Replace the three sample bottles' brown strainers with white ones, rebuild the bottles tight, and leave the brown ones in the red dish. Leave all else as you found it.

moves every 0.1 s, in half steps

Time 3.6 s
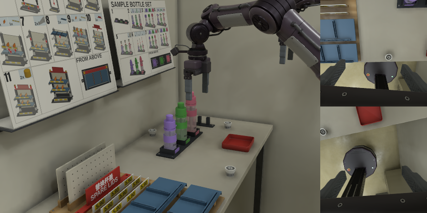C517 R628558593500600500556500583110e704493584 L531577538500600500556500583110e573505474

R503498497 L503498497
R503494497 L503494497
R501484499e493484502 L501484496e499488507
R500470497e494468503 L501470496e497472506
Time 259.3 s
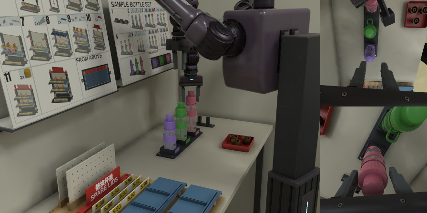C517 R535615654500600500402500478061e600507655 L519567614499600499586500450028e492479546

R503498497501390501500
R503498497500390500500e496502499
R501498499500390500500e497506500
R501498499501398499500e496504499
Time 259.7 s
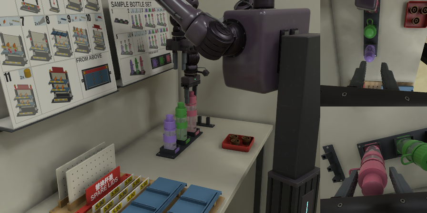C517 R535615654499600500451499413061e600507655 L519567614499600499586500450028e492479546

R501498499501436501500
hold
R501498499500498500500
R501498499
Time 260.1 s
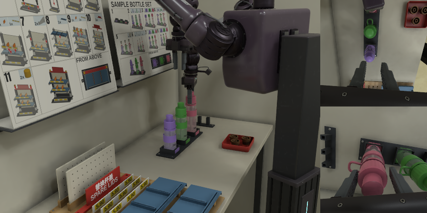C517 R535615654499600500478500403061e600506655 L519567614499600499586500450028e492479546

R501500499500500500460
R503500497500500500460
R503498497500500500460
hold
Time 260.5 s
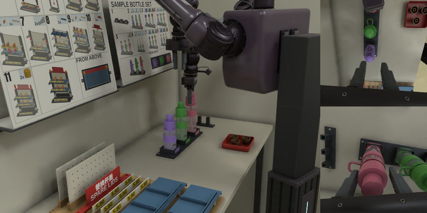C517 R535615653499600500478500403053e600506655 L519567614499600499586500450028e492479546

R501498499500500500460
R501498499500500500490
R501498499500508500490
R501498499500544500490
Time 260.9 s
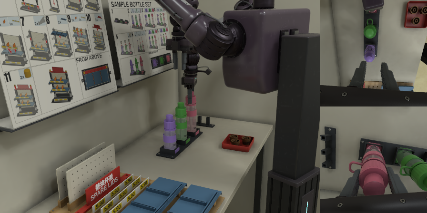C517 R535615654499600500475500403050e600507655 L519567614499600499586500450028e492479546

R501498499500582500500
R503498497500600500500
R503500497500602500500
R503500497500602500500e500526506
